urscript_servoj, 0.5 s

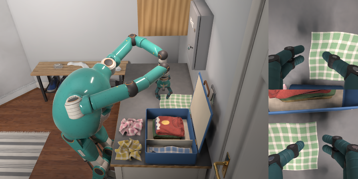R joints 127 -4 -79 36 101 -92 -127, 477 214 147, 1 -3 -100, -97 -24 0, 36, tips 0 -27 146, 12 26 147, -12 26 147. L joints 96 102 -74 112 -77 83 46, 428 400 140, 0 0 -100, 97 22 0, 36, tips 0 27 145, 12 -26 146, -12 -26 146. Torso joints 422. Base. Camera 713 -1084 1187, -26 76 -59, 95 29 -4
servoj([2.2240, -0.0739, -1.3823, 0.6294, 1.7648, -1.6011, -2.2131]) # right
rq_move(182) # right
set_thumb([0.000, -0.027, 0.146]) # right
set_index([0.012, 0.026, 0.147]) # right
set_middle([-0.012, 0.026, 0.147]) # right
servoj([1.6729, 1.7783, -1.2888, 1.9588, -1.3481, 1.4537, 0.8014]) # left
rq_move(182) # left
set_thumb([0.000, 0.027, 0.145]) # left
set_index([0.012, -0.026, 0.146]) # left
set_middle([-0.012, -0.026, 0.146]) # left
set_torso([0.422])
set_base([0.000, 0.000, 0.0000])

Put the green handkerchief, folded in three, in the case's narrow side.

servoj([2.0931, -0.1330, -1.4906, 0.5970, 1.7361, -1.4634, -2.2267]) # right
servoj([1.5497, 1.6962, -1.3887, 1.9160, -1.4622, 1.2544, 0.8022]) # left
rq_move(183) # left
set_thumb([0.000, 0.028, 0.145]) # left
set_base([0.000, 0.000, -0.0004])
